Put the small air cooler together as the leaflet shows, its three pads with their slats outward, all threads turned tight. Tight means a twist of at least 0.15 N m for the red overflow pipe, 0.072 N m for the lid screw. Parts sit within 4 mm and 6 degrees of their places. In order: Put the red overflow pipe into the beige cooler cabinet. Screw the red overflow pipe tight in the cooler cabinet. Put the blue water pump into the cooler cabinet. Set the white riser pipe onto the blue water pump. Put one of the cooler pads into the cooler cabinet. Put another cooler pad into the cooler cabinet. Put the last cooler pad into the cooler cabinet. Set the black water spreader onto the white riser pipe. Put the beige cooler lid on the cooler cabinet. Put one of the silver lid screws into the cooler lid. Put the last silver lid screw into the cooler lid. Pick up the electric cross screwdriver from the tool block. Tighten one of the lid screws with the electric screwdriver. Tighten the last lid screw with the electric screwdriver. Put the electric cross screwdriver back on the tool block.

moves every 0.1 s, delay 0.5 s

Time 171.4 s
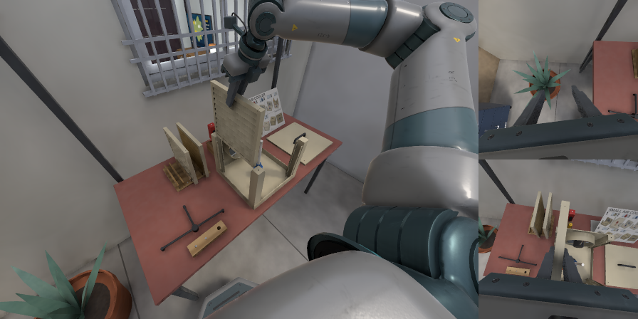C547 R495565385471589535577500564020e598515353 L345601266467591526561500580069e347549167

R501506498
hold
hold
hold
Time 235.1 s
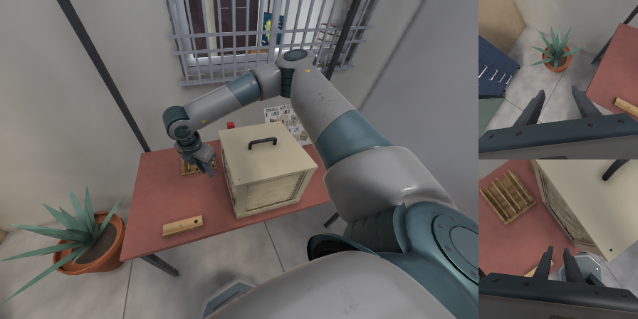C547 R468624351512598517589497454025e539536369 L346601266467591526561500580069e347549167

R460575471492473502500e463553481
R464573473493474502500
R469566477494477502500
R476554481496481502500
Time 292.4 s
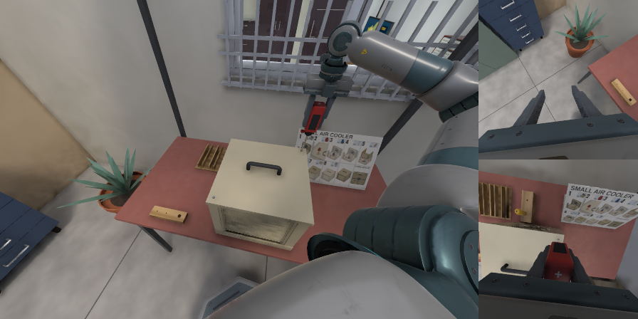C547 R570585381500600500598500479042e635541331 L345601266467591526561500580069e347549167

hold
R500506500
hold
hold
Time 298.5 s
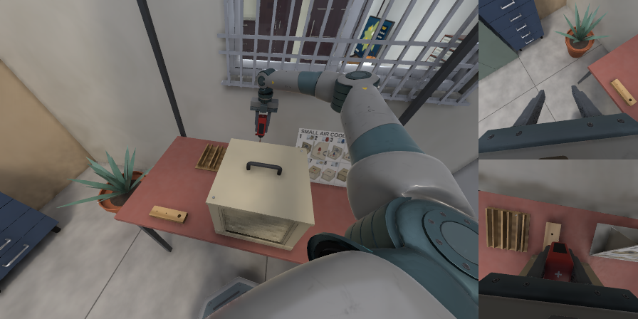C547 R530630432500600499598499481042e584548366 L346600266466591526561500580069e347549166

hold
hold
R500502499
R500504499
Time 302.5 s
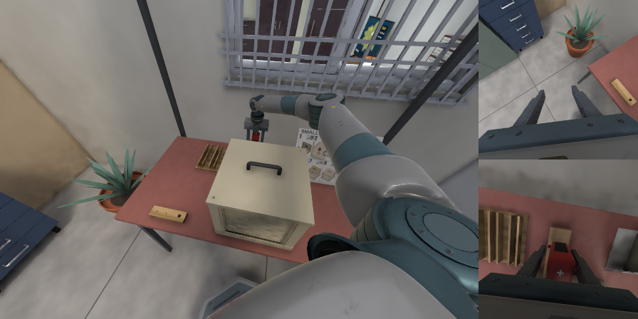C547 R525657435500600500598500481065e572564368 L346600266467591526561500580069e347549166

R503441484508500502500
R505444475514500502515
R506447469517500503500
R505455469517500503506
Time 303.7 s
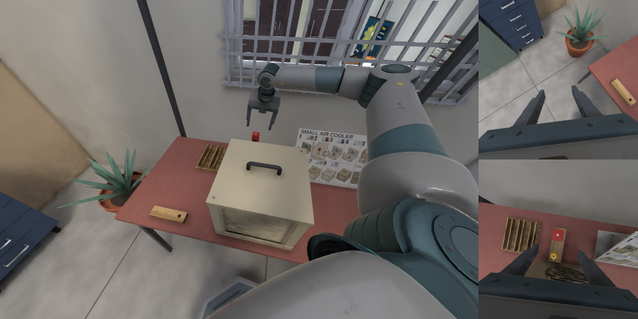C547 R526614423496597525598509483100e599542360 L345601266467591526561500580069e347549167

hold
hold
hold
hold
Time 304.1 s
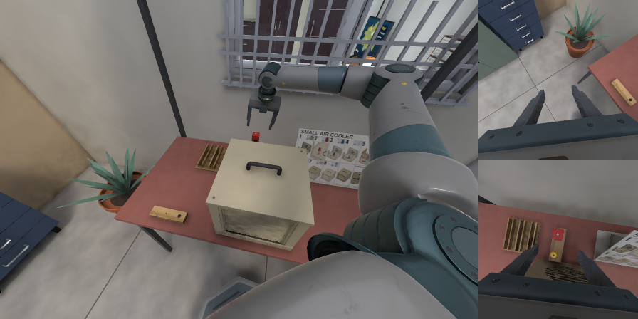C547 R527613422496597526598509482100e601541359 L345601266467591526561500580069e347549167

hold
hold
hold
hold
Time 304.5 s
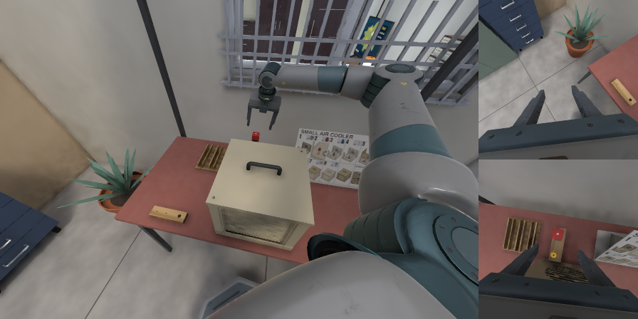C547 R527613422496597526598509482100e601541359 L345601266467591526561500580069e347549167

hold
hold
hold
hold
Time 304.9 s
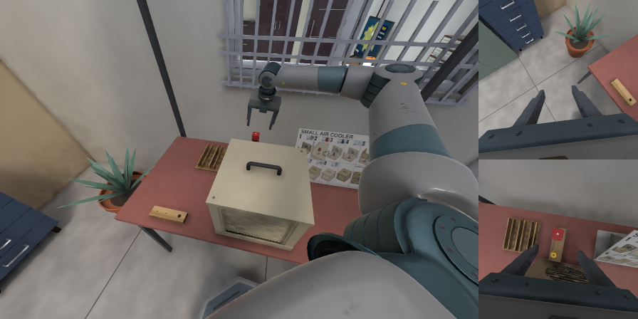C547 R527613422496597526598509482100e601541359 L345601266467591526561500580069e347549167

done
